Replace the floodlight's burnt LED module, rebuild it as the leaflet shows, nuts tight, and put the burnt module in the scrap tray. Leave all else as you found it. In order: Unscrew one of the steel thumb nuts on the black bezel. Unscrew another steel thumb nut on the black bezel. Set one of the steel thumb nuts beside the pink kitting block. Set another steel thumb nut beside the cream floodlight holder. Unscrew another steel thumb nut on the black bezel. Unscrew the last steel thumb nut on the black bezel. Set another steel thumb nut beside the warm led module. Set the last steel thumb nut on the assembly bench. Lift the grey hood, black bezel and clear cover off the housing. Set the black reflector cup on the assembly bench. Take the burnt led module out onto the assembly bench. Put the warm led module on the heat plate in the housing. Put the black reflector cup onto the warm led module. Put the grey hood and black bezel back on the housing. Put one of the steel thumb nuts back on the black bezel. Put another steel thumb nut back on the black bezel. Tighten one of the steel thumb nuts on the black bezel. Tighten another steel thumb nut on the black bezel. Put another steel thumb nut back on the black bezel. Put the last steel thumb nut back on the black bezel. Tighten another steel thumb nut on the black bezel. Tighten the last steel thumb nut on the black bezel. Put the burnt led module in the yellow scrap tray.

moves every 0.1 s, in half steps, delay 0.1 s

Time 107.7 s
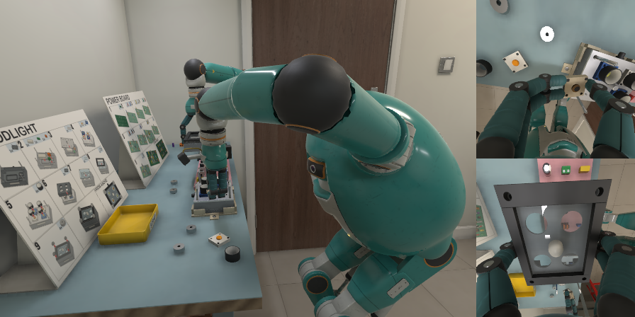C516 R470550489503600500600497507105t500438646i512560647m488560647e511502550 L486569401496599512464487592031t500555646i512507634m488507634e530505330

L491500401497458501500
L491504401497458501500
L493506402498458499500
L492514404500458500500
L490522407499460502500
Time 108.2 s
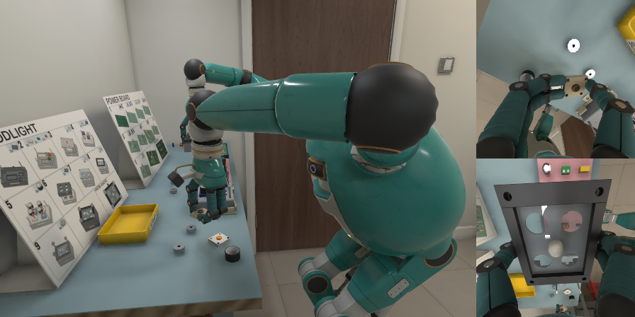C516 R470550489503600500600497507105t500438646i512560647m488560647e511502550 L484570374492599509430488571031t500555646i512507634m488507634e546509319

L493534417499462502500
L494544430501462503500
L496550451501468503500
L498548469500474500500
L499538487500484500500
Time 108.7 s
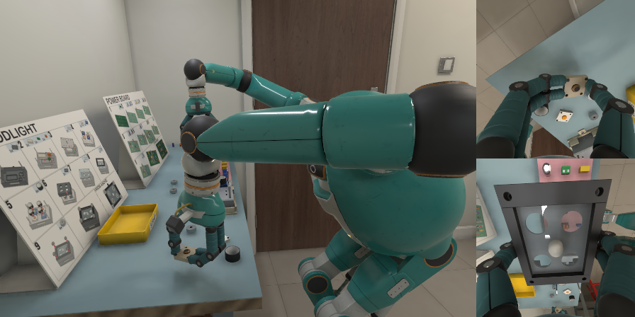C516 R470550489503600500600497507105t500438646i512560647m488560647e511502550 L482581355488599506411487544031t500555646i512507634m488507634e553513315

L500530496499490502500
L501520498
L502512501e499494502
hold
hold
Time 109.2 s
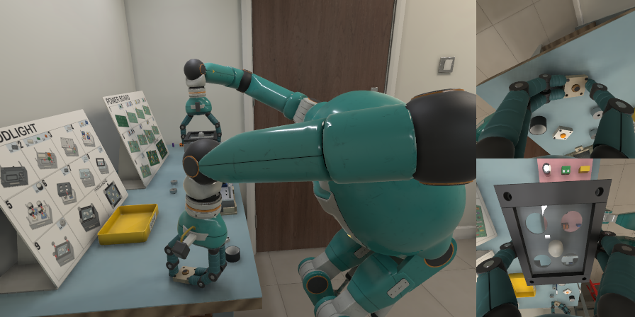C516 R470550489503600500600497507105t500438646i512560647m488560647e511502550 L482587354487599505408486538031t500555646i512507634m488507633e553513315

L500502500
hold
Lt500505499i500496504m500496504
Lt500509498i500494504m500494504
Lt500510498i500493504m500493504
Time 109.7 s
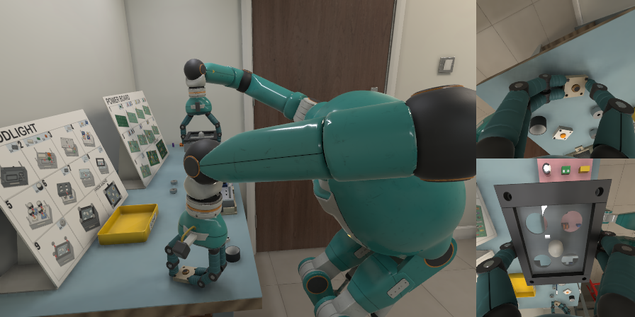C516 R470550489503600500600497507105t500438646i512560647m488560647e511502550 L482587354487599505408486538033t500556646i512506635m488506635e553513315

Lt500508498i500494504m500495504
Lt500499500i500498502m500499502
Lt500495501i500501501
Lt500496502i500503501m500502501
Lt500499501i500504500m500502501
